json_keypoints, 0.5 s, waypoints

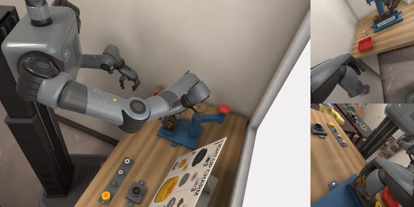R 520 -44 78, 1 1 -100, -100 4 0, 16, tips 18 31 123, 25 65 124, 6 62 124, -14 43 56. L 314 236 44, -11 -1 -99, -99 -5 11, 40, tips 17 -18 123, 26 -75 124, 6 -75 125, -13 -40 67. Base. Camera 386 -759 932, 6 70 -71, 100 -2 6
{"right": {"points": [519.5, -45.6, 197.6, 538.3, -44.8, 77.7, 502.0, -43.4, 77.6], "thumb": [17.8, 30.8, 122.7], "index": [25.2, 65.1, 124.3], "middle": [5.6, 62.3, 123.9], "ring": [-13.5, 42.5, 56.3]}, "left": {"points": [326.8, 237.2, 163.0, 284.2, 234.5, 46.9, 344.2, 237.6, 40.5], "thumb": [16.6, -18.2, 123.4], "index": [26.1, -75.3, 124.3], "middle": [5.6, -75.0, 124.7], "ring": [-13.1, -40.2, 66.7]}, "base": [0.0, 0.0, 0.000]}

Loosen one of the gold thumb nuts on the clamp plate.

{"right": {"points": [518.4, -45.2, 205.3, 539.3, -50.7, 85.4, 499.3, -38.5, 85.2], "thumb": [17.7, 27.8, 123.1], "index": [25.3, 68.4, 124.6], "middle": [5.6, 65.6, 124.4], "ring": [-13.4, 42.1, 56.5]}, "left": {"points": [326.2, 237.7, 163.1, 283.5, 235.0, 46.9, 343.8, 238.0, 40.5], "thumb": [16.7, -18.1, 123.4], "index": [25.9, -75.0, 124.3], "ring": [-13.2, -40.4, 65.9]}}
